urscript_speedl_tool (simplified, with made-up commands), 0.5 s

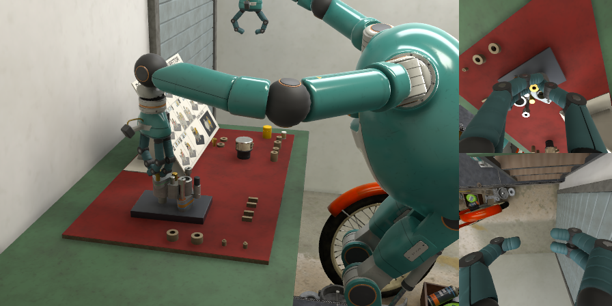R 83 313 1931, -1 100 0, -98 -1 18, 42, tips 0 -30 129, 12 29 130, -12 29 130. L -162 481 1031, -1 100 1, -72 -1 69, 0, tips 0 10 144, 12 4 141, -12 -13 146. Base. Camera 610, 1 39 92, 100 -2 0

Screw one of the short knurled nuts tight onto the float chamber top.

right: speedl(in_tool([0.000, 0.000, 0.000, 0.00, 0.00, 0.00]), a=5)
right: rq_move(170)
right: set_thumb([0.000, 0.000, 0.000])
right: set_index([0.000, 0.000, 0.000])
right: set_middle([0.000, 0.000, 0.000])
left: speedl(in_tool([0.000, 0.004, 0.000, 0.00, 0.00, 0.79]), a=5)
left: rq_move(255)
left: set_thumb([0.000, 0.000, 0.000])
left: set_index([0.000, 0.000, 0.000])
left: set_middle([0.000, 0.000, 0.000])
set_base([0.000, 0.000, 0.000])
